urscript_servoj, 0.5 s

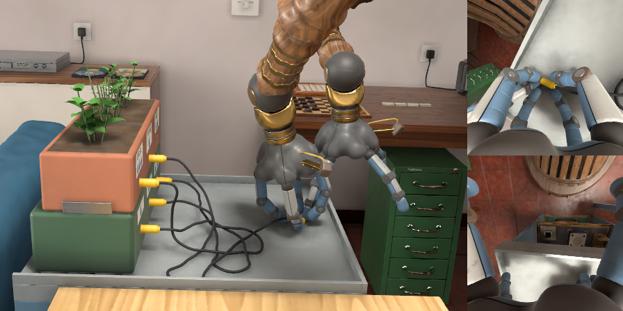R joints 21 76 -115 118 74 -82 48, 415 -9 31, -11 -16 -98, 58 79 -19, 195, tips 0 -136 159, 137 0 162, 0 140 161, -139 0 162. L joints 40 90 -126 110 98 -49 -29, 517 123 25, -23 -24 -94, -4 97 -24, 34, tips 0 27 179, 27 0 179, 0 -27 179, -27 0 179. Torso joints 359. Camera 495 1308 510, 13 -95 -30, -99 -14 3
servoj([0.3580, 1.3346, -2.0148, 2.0510, 1.2867, -1.4372, 0.8359]) # right
rq_move(0) # right
set_thumb([0.000, -0.136, 0.159]) # right
set_index([0.137, 0.000, 0.162]) # right
set_middle([0.000, 0.140, 0.161]) # right
set_ring([-0.139, 0.000, 0.162]) # right
servoj([0.7018, 1.5651, -2.1972, 1.9118, 1.7137, -0.8517, -0.5086]) # left
rq_move(211) # left
set_thumb([0.000, 0.027, 0.179]) # left
set_index([0.027, 0.000, 0.179]) # left
set_middle([0.000, -0.027, 0.179]) # left
set_ring([-0.027, 0.000, 0.179]) # left
set_torso([0.359])

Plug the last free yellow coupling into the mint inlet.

servoj([0.3500, 1.3368, -2.0196, 2.0401, 1.2969, -1.4363, 0.8326]) # right
set_index([0.138, 0.000, 0.161]) # right
set_middle([0.000, 0.137, 0.162]) # right
servoj([0.7017, 1.5614, -2.1997, 1.9090, 1.7112, -0.8494, -0.5103]) # left
rq_move(231) # left
set_thumb([0.000, 0.021, 0.179]) # left
set_index([0.016, 0.000, 0.179]) # left
set_middle([0.000, -0.018, 0.179]) # left
set_ring([-0.020, 0.000, 0.179]) # left
set_torso([0.361])
